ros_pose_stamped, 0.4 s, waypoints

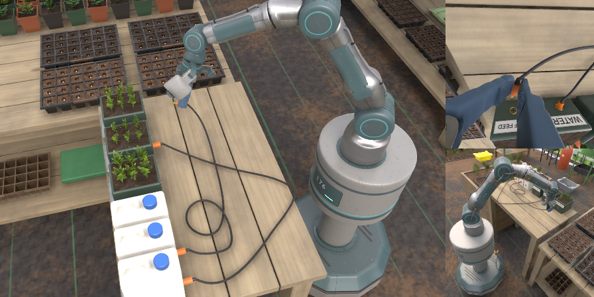R 519 -407 937, 29 0 -96, 52 84 16, 12. Base. Camera 966 598 1973, -34 -56 -76, -86 52 0
pose: {position: {x: 0.5187, y: -0.4074, z: 0.9375}, orientation: {x: 0.281, y: 0.948, z: 0.044, w: 0.142}}
gripper: {position: 0.0120}
base: {forward: 0.0000, left: 0.0000, turn_left: 0.000}

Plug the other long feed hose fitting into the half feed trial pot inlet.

pose: {position: {x: 0.5663, y: -0.4309, z: 0.9110}, orientation: {x: 0.138, y: 0.974, z: 0.099, w: 0.149}}
gripper: {position: 0.0001}
base: {forward: -0.0001, left: 0.0000, turn_left: 0.000}
